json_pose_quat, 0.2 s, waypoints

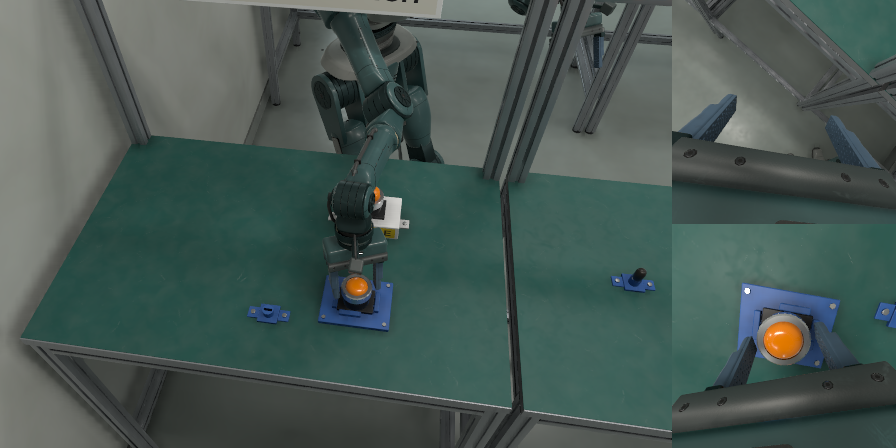R 525 -571 63, 19 -10 -98, -45 -89 1, 72. L 448 237 150, 49 -18 -85, -35 -94 0, 110. Base. Camera 928 -959 943, -48 40 -78, 65 76 -1
{"right": {"position": [0.525, -0.571, 0.063], "rotation": [0.028, 0.968, -0.229, 0.104], "gripper": 0.072}, "left": {"position": [0.448, 0.237, 0.150], "rotation": [0.050, 0.948, -0.169, 0.266], "gripper": 0.110}, "base": [0.000, 0.000, 0.000]}

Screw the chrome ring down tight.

{"right": {"rotation": [0.003, 0.986, -0.164, 0.000]}, "left": {"position": [0.449, 0.237, 0.150], "rotation": [0.050, 0.946, -0.175, 0.268]}}
